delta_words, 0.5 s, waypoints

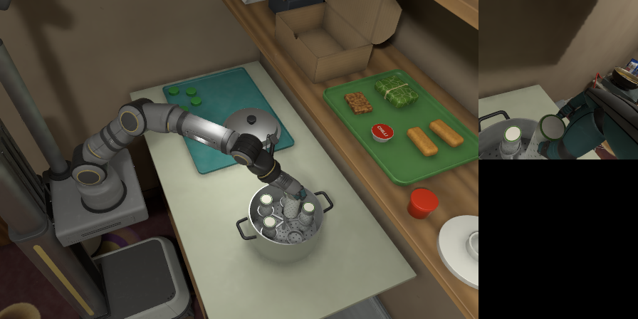R 147 886 635, 24 93 29, 75 1 -67, 22, tips 13 15 105, 13 62 105, 6 38 53. Base. Camera 1952, 0 76 65, 100 1 0

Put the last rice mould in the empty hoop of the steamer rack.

R right 18 down 66 near 36 tipaway 0 close 15t501517497i502483496m500500501 B500500500
